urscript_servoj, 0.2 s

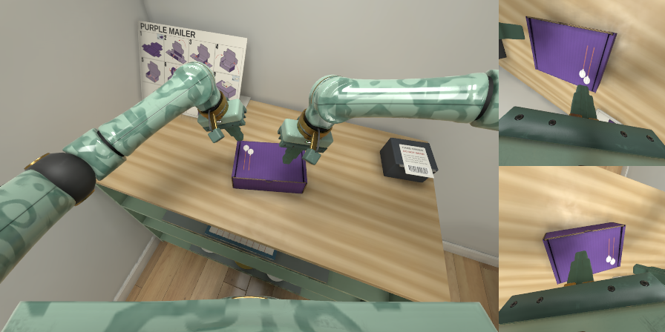R joints 92 35 -105 103 105 -69 84, 466 -101 946, 6 26 -96, -4 96 26, 0. L joints 60 18 -57 82 89 -95 71, 546 30 948, 15 -39 -91, 15 92 -37, 0. Torso joints 374. Base. Head 0 55. Camera 127 -1 1400, 57 0 -82, 0 -100 0
servoj([1.6046, 0.6187, -1.8356, 1.7892, 1.8253, -1.1991, 1.4698]) # right
rq_move(255) # right
servoj([1.0472, 0.3110, -0.9890, 1.4290, 1.5617, -1.6554, 1.2428]) # left
rq_move(255) # left
set_torso([0.374])
set_base([0.000, 0.000, 0.0000])
set_head([0.0017, 0.9614])

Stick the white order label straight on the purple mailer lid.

servoj([1.6492, 0.6628, -1.8786, 1.8475, 1.7896, -1.2895, 1.4342]) # right
servoj([1.0492, 0.3070, -0.9887, 1.4234, 1.5608, -1.6551, 1.2403]) # left
set_base([0.000, 0.000, 0.0006])
